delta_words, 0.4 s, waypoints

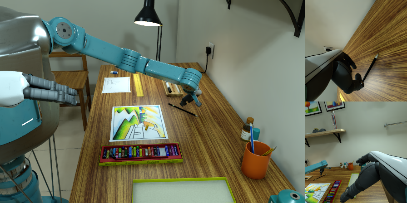R -196 207 404, 23 60 76, 97 -17 -17, 96, tips 15 -12 123, 21 106 124, 4 106 125. L 154 550 1027, -38 85 36, -69 -1 -72, 9, tips 18 -30 106, 18 -65 107, 6 -43 74. Camera 591, 0 47 88, 100 -1 0

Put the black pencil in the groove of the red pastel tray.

R right 0 L left 14 down 43 away 14 ccw 1 tipright 1 open 1t500500500i500500500m500500500
